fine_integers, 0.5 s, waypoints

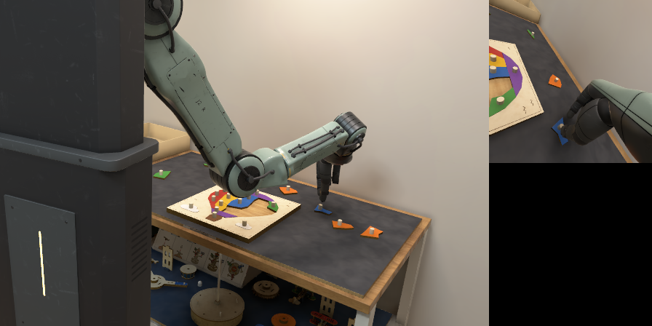R 642 -264 67, -1 1 -100, 94 35 0, 8, tips 20 37 149, 21 75 150, 8 53 89, -13 48 79. Base. Camera -655 -477 579, 89 32 -32, 36 -93 8
64198,-26400,6741,-17805,-25795,-22,784,1980,3694,14905,2076,7514,15022,801,5260,8920,-1314,4832,7942,0,0,0

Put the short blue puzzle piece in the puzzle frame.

64263,-26546,3531,-17840,-25823,12,800,1985,3696,14909,2053,7501,15021,799,5253,8922,-1316,4831,7952,5,1,0
